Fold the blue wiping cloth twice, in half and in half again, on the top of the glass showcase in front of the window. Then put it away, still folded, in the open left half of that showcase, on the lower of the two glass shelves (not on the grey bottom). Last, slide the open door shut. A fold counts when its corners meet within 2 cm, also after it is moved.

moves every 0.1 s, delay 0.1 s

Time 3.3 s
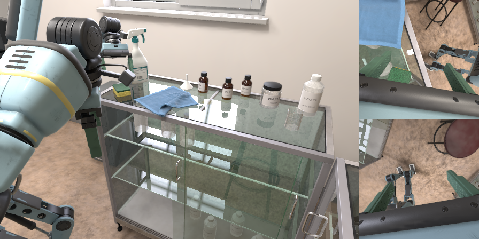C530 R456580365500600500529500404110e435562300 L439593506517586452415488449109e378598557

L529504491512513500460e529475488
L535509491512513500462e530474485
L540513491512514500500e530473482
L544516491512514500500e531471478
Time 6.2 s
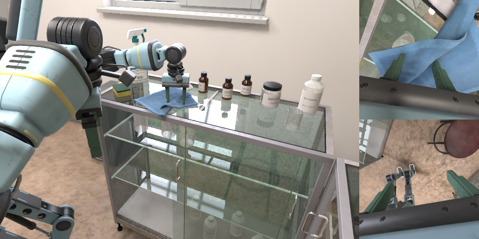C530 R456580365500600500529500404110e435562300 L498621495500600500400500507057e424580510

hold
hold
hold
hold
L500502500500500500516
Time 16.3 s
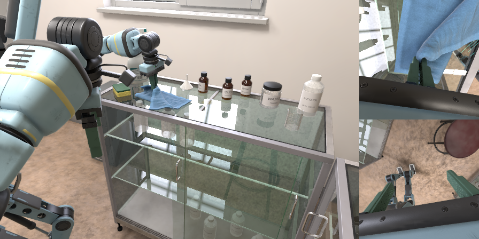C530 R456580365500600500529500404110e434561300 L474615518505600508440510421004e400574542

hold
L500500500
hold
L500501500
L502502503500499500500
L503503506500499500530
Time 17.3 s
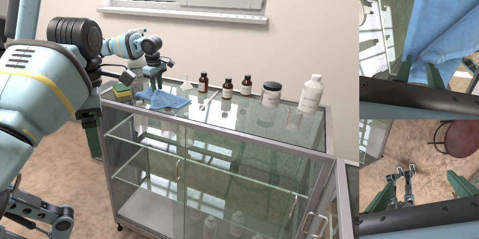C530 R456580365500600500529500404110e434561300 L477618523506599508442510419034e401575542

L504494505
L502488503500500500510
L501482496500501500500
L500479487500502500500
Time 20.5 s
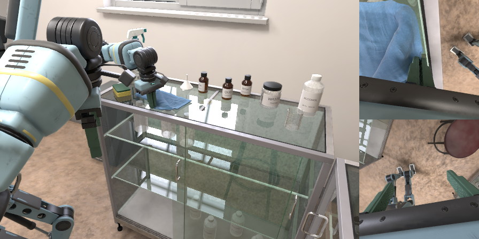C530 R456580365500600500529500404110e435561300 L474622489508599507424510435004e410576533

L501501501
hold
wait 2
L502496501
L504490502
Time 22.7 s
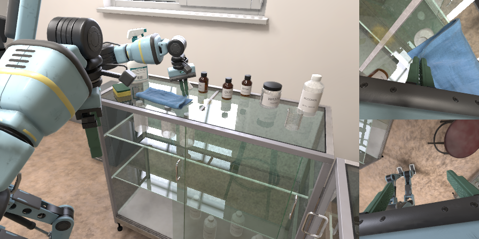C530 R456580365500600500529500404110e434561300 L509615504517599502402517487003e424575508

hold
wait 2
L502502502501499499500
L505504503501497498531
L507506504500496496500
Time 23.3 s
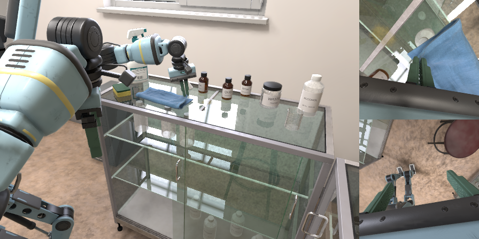C530 R456580365500600500529500404110e434561300 L510616504518598503403518486004e424575508

L509505505500496495500
L509502505500497496500
L508497502501499496500
L505491500501500496500
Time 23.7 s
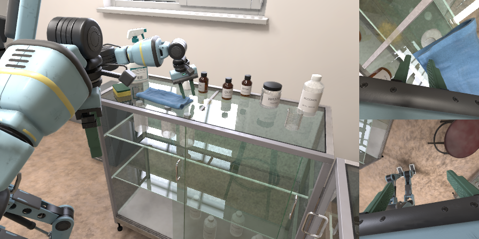C530 R456580365500600500529500404110e434561300 L513617506524597504405524481034e424576508

L502486501500499497516
L496482503499494498500e495489510
L490482503498488498500e491487518
L484489505496481499500
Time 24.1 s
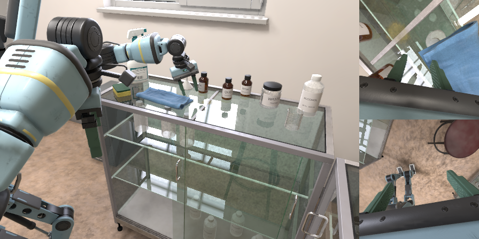C530 R456580365500600500529500404110e434561300 L513610507528596506407528475050e421572513

L479495507494474500500
L477499509493470500500
L476500508493469500500
L476501508493469500500e486496522
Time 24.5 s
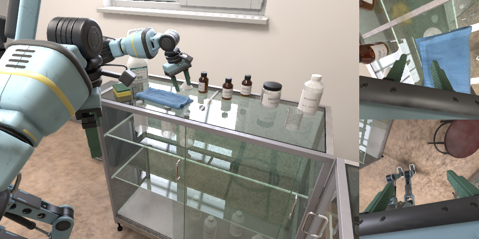C530 R456580365500600500529500404110e434561300 L504608510526596508425526439050e415572525

L476500508493468500500e486496520
L476500509493468500500
L476501509493469500500
L477501508493469500500
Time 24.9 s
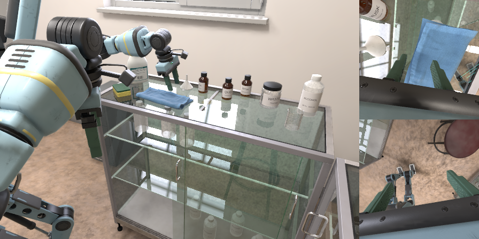C530 R456580365500600500529500404110e434561300 L493609514523597510463518409050e408571534

L476500508493468500500
L476500508493468500500e484499516
L476500509493469501500e483497515
L477500509493469501500
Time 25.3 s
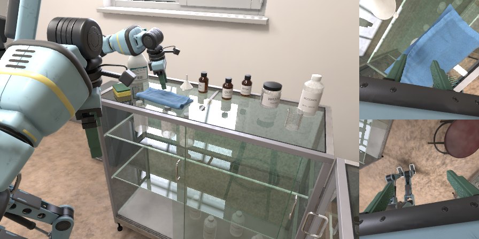C530 R456581365500600500529500404110e435561300 L483609517519598510509508401050e401571541

L477500508493468500500
L476500508493468500500
L476500509493469500500
L478500508493470500500
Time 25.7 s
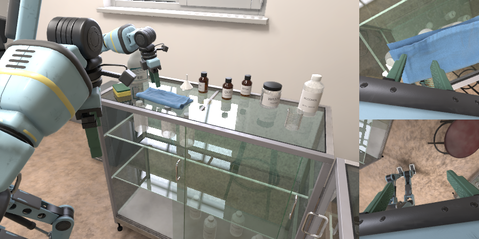C530 R456580365500600500529500404110e435561300 L472609521515599507555498416050e393572547

L480500507494472500500e482501512
L484500506496479500500e486500509
L490500504497487500500e492499505
L495500501498494500500
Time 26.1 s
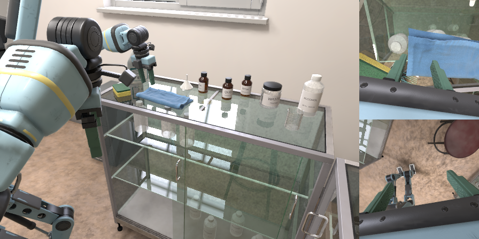C530 R456580365500600500529500404110e435561300 L464609524514599504581492442050e387573551

L499500500
hold
hold
L499505501500499500497
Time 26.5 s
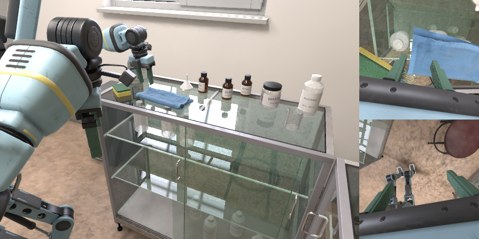C530 R456580365500600500529500404110e435561300 L463609524513599504583491444050e387573552

L498511502499499499500
L497519503497499498500
L497524504497499498500
L497524503498499499500
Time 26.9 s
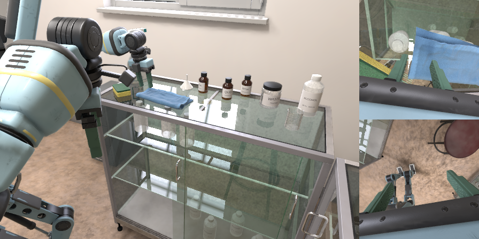C530 R456580365500600500529500404110e434561300 L462616525516599501583487446047e384577554

L499519501499499499494
L501512500
L502506499500500500485
L504503497
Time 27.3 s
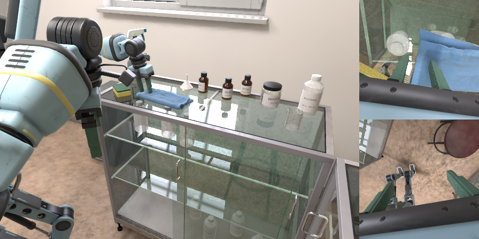C530 R456580365500600500529500404110e434561300 L462622526516599500584486447028e383580555

L506502496500500500484
L507502496
L506502496500500500494
L506501496500500500494
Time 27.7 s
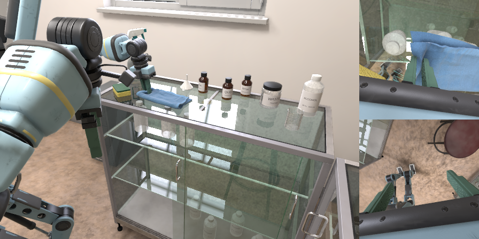C530 R456580365500600500529500404110e435561300 L465621524517599500584486447008e385580554

L505502497
L504502499
hold
L501502500
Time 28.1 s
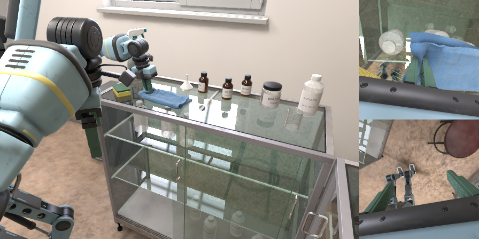C530 R456580365500600500529500404110e435561300 L466621523517599500584486447008e387579553

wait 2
L502497499
L504492497500500501500e506492496
L507484495
L510476493500500501500
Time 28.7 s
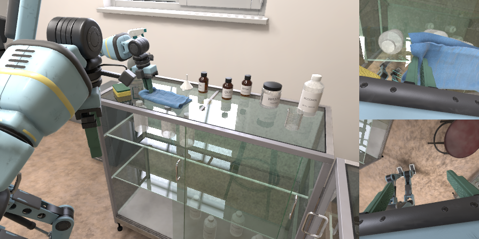C530 R456580365500600500529500404110e435561300 L468619522516599500584486447007e389577551

L514473491500500502500
L518475488
L521477486500500501500
L523481485
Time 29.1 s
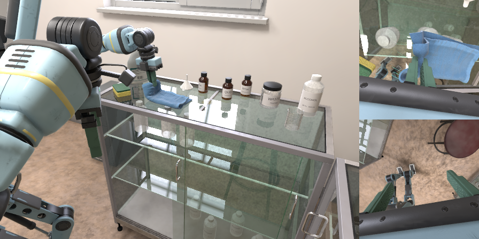C530 R456580365500600500529500404110e435561300 L474608518514599500584488447007e398572544

L525485484500500501500
L526489483500500501500
L526496482
L526503482499499501500
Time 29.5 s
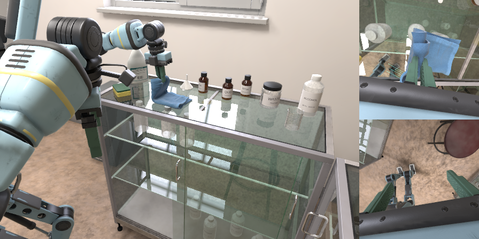C530 R456580365500600500529500404110e435561300 L485602510512599499584489447007e409569532

L525511484e521501472
L523517485499500500500e517504476
L520521487
L517522489
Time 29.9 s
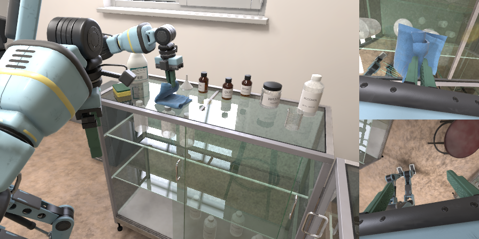C530 R456580365500600500529500404110e435561300 L496607503511599498585489448007e417571520

L512517492500500500500
L507511495
L503505498
hold
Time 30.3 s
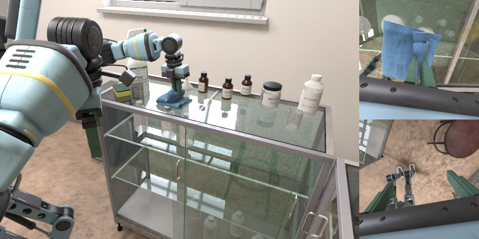C530 R456580365500600500529500404110e435561300 L500614500511599498585490448007e420573516

L500500500
L500500500
hold
L497497502
L492493505501500501500
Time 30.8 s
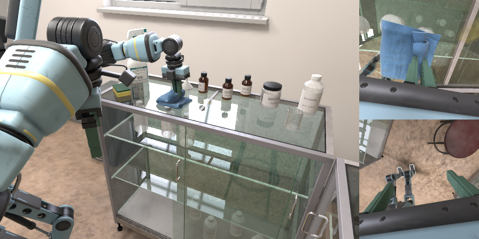C530 R456580365500600500529500404110e435561300 L500614500511599498585490448007e420573517

L486487509503500503500
L481483512504501504500
L478482514503501503500
L476482515503501503500
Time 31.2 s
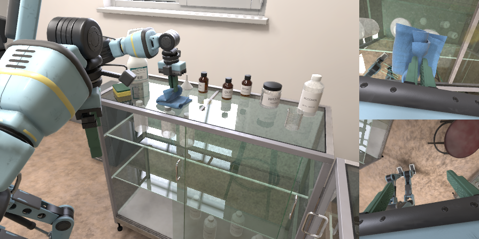C530 R456580365500600500529500404110e435561300 L494608504507600502585495447007e416570523

L474485517503500502500e483490522
L473488517503500501500e479491525
L473496517
L473503517502500500500
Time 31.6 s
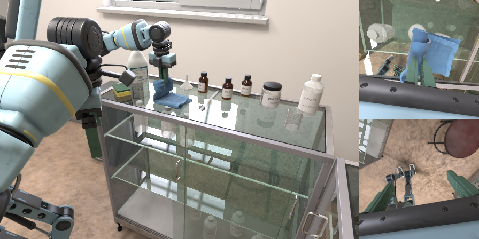C530 R456580365500600500529500404110e435561300 L482602512505600506584499446007e407567533

L474511516
L476517515501500500500
L479522513
L482524511501500500500
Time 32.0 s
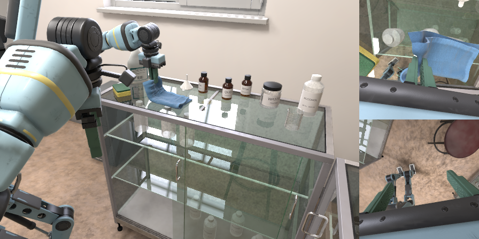C530 R456580365500600500529500404110e435561300 L471607519506599508584499446007e397571544

L486523509
L490520507500500500531e488507510
L493513504
L494505503
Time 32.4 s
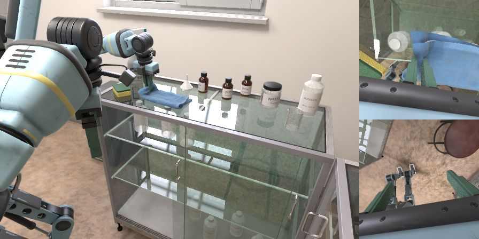C530 R456581365500600500529500404110e435561300 L465617522506599509584500446024e392575549

L496498503
L497493504501500499500
L499486506504500498500
L500482506506500497500
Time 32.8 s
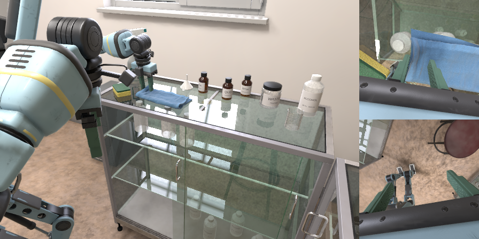C530 R456580365500600500529500404110e435561300 L464615524507599510584499446038e390573550

L501484505505500497500
L501488504504500497500
L501494502
hold
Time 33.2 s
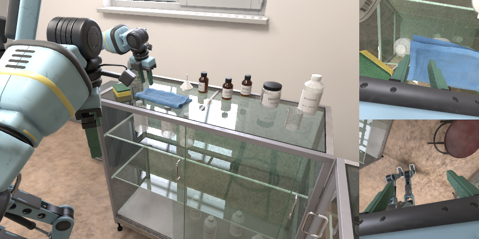C530 R456580365500600500529500404110e435561300 L464609526512598517584499446038e390571550

L500500500
hold
L500500501
L499504503500499501500
L498509507499498502500
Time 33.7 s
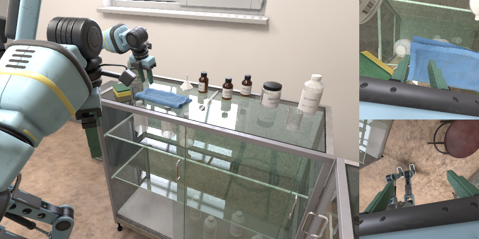C530 R456580365500600500529500404110e435561300 L464609527511598517585500447038e389571550

L496516511499497503500
L495521513498496504500
L496521511498497503500e497505503
L498518506499498502496e496504503
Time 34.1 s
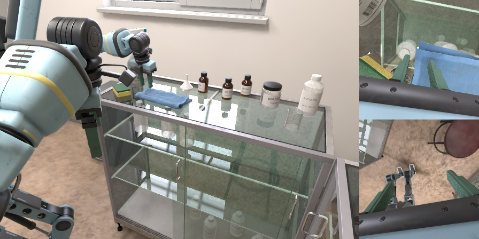C530 R456580365500600500529500404110e435561300 L462618532505599515587503451038e388574551

L500512502
L502506499500500500486
L504503498
L505502497500500500490
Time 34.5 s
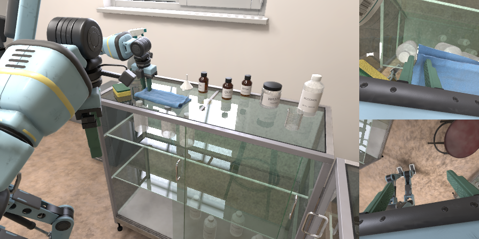C530 R456580365500600500529500404110e434561300 L463621532505599515587503451022e389576551

L505501497500500500490
L505501497500500500494
L505502498500500500494
L504502498500500500495
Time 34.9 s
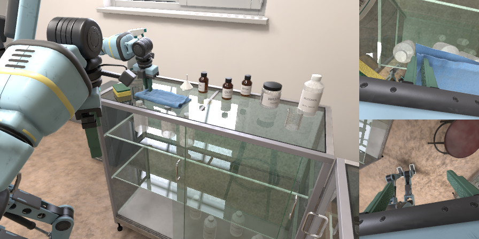C530 R456580365500600500529500404110e434561300 L465621530505599515587503452005e391576550

L502501499
L501501499
hold
hold
hold
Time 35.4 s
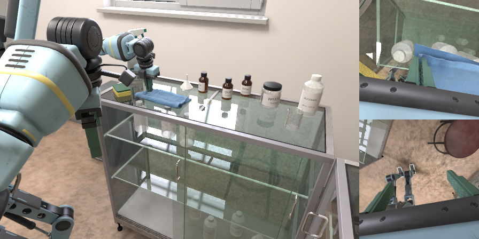C530 R456580365500600500529500404110e434561300 L466621530505599515587503452005e391576549

L500498500
L501493500
L502485499500500499500
L503479498
L504476499500500499500
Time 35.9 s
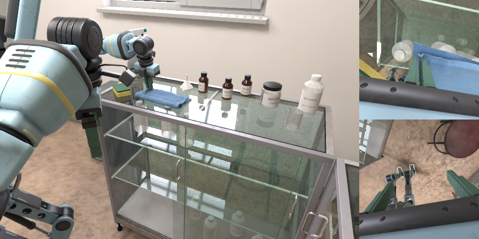C530 R456580365500600500529500404110e434561300 L466616530506599515587502451005e392573549

L506479501501500499500
L506489504502500499500
L505501507503500498500
L503512509503500498500
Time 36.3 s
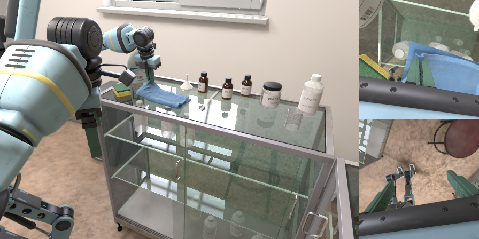C530 R456580365500600500529500404110e434561300 L469609531508598517587502451005e393571547

L501518509503500499500
L501516507502500499500
L500510503e497501502
L499505501
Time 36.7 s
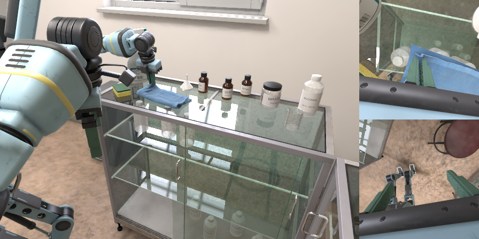C530 R456580365500600500529500404110e435561300 L469616534509597520587502452005e392574549

hold
hold
hold
L500502501
